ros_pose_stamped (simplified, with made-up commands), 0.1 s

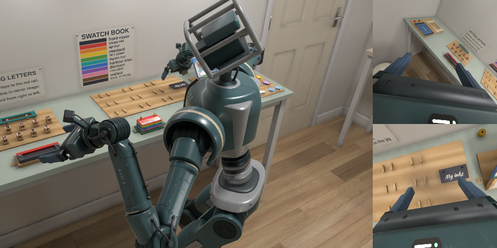R 416 -517 107, 44 -31 -84, -56 -83 1, 110. L 367 429 314, 88 0 -48, 9 -98 17, 110. Base. Camera -223 1080 934, 27 -79 -54, -93 -37 7
right_pose: {position: {x: 0.4163, y: -0.5175, z: 0.1072}, orientation: {x: 0.917, y: -0.280, z: 0.269, w: 0.089}}
right_gripper: {position: 0.1097}
left_pose: {position: {x: 0.3669, y: 0.4292, z: 0.3139}, orientation: {x: 0.855, y: 0.084, z: 0.509, w: 0.051}}
left_gripper: {position: 0.1100}
base: {forward: 0.0000, left: 0.0000, turn_left: 0.000}

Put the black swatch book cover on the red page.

right_pose: {position: {x: 0.4199, y: -0.5647, z: 0.1033}, orientation: {x: 0.917, y: -0.280, z: 0.271, w: 0.090}}
left_pose: {position: {x: 0.3669, y: 0.4292, z: 0.3145}, orientation: {x: 0.855, y: 0.084, z: 0.510, w: 0.051}}
base: {forward: -0.0002, left: -0.0002, turn_left: 0.000}
